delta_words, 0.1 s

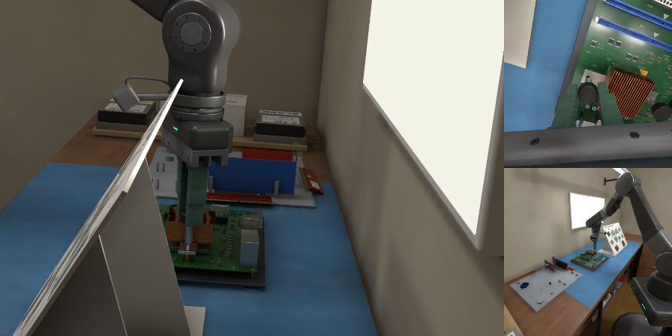R -52 326 991, 0 100 0, -41 0 91, 22. Base. Camera 1171, 2 26 97, 100 -7 0

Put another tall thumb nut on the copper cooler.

R left 1 down 4 tipaway 0 close 13 B500500500
